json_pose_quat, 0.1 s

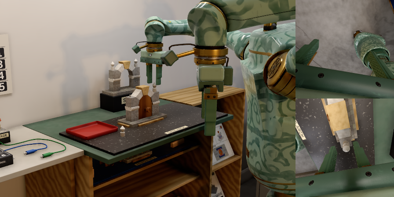R 483 -342 161, 1 1 -100, 77 -63 0, 37. L 319 440 229, 0 0 -100, 0 -100 0, 110. Base. Camera 378 1256 468, 8 -97 -23, -100 -8 0
{"right": {"position": [0.483, -0.342, 0.161], "rotation": [0.001, -0.904, -0.428, -0.006], "gripper": 0.037}, "left": {"position": [0.319, 0.440, 0.229], "rotation": [0.000, -1.000, 0.000, 0.001], "gripper": 0.110}, "base": [0.000, 0.000, 0.000]}

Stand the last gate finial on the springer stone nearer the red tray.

{"right": {"position": [0.498, -0.303, 0.184], "rotation": [0.001, -0.904, -0.429, -0.004]}, "left": {"position": [0.320, 0.440, 0.229]}}
